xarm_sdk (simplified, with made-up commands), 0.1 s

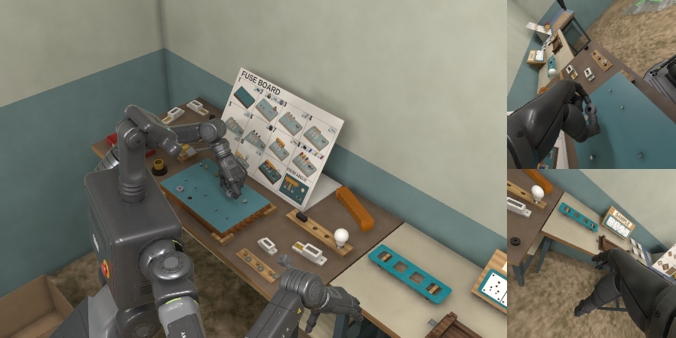R 361 -408 172, 0 0 -100, 100 1 0, 96, tips 15 -12 123, 21 106 124, 4 106 125, -13 107 122, -28 104 102. L 388 201 89, 1 0 -100, -19 98 -1, 11, tips 17 -29 106, 18 -65 107, 6 -45 63, -10 -43 56, -22 -42 51. Base. Camera -190 -1042 1272, 37 69 -62, 89 -46 1
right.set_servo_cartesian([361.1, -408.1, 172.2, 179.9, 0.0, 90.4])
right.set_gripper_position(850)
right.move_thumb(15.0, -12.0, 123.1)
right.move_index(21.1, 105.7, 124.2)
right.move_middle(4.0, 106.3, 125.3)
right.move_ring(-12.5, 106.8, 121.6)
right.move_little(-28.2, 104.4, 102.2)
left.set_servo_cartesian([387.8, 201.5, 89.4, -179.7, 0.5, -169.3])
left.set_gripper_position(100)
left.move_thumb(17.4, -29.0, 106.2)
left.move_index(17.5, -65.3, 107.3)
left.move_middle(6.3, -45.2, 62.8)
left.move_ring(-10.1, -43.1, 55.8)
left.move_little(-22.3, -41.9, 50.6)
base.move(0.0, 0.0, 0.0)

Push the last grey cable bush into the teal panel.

right.set_servo_cartesian([360.9, -407.8, 172.5, 179.9, 0.1, 90.4])
right.move_thumb(14.9, -11.9, 123.1)
right.move_index(21.1, 105.6, 124.3)
right.move_middle(3.9, 106.2, 125.3)
right.move_ring(-12.6, 106.7, 121.6)
right.move_little(-28.2, 104.3, 102.2)
left.set_servo_cartesian([347.1, 240.5, 91.9, -180.0, 0.1, -179.3])
left.set_gripper_position(0)
left.move_thumb(18.1, -36.9, 103.2)
left.move_index(18.6, -58.4, 104.4)
left.move_middle(6.3, -45.2, 62.7)
left.move_ring(-10.3, -43.6, 56.2)
left.move_little(-22.0, -41.9, 50.6)
base.move(0.2, 0.0, 0.0)
